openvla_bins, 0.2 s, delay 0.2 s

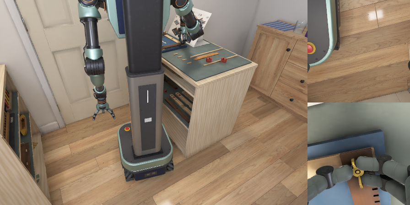R 249 -529 1682, -1 78 62, 36 58 -73, 6, tips 0 -15 129, 12 5 129, -12 10 132. L -378 114 1442, -6 79 61, -97 9 -22, 126, tips 0 75 145, 12 -74 147, -12 -74 147. Base. Camera 1480, 0 -78 -62

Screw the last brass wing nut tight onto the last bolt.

128 123 123 128 88 94 48 128 128 128 128 135 129 128 133 127 128 128 128 128 128 128 255 128 128 128 128 128 128 128 128 128 128 128 128
